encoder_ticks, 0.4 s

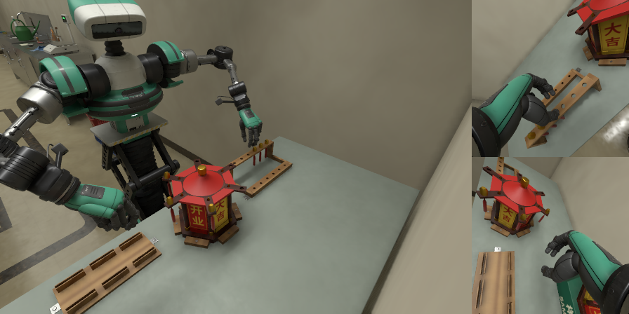R joints 58 56 -38 78 93 -81 -43, 542 -322 238, -1 2 -100, 56 83 1, 28, tips 15 25 124, 24 68 125, 6 68 125, -10 40 66, -21 40 60. L joints 77 86 -88 126 62 -47 34, 430 284 158, 0 -1 -100, -97 26 -1, 31, tips 15 -24 124, 24 -70 125, 7 -70 125, -10 -40 66, -22 -39 59. Torso joints 350. Base. Camera 1020 -428 689, -57 61 -55, 74 68 -1
2711,2680,1616,2940,3107,1127,1561,28,15,25,124,24,68,125,6,68,125,-10,40,66,-21,40,60,2923,3031,1049,3476,2750,1511,2438,31,15,-24,124,24,-70,125,7,-70,125,-10,-40,66,-22,-39,59,350,0,0,2048

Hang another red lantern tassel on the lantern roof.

2711,2680,1616,2939,3107,1127,1561,28,15,25,124,24,68,125,6,68,125,-10,40,66,-21,40,60,2876,3051,1027,3401,2775,1603,2351,32,15,-24,124,24,-71,126,7,-70,126,-10,-40,65,-21,-39,59,350,0,0,2048
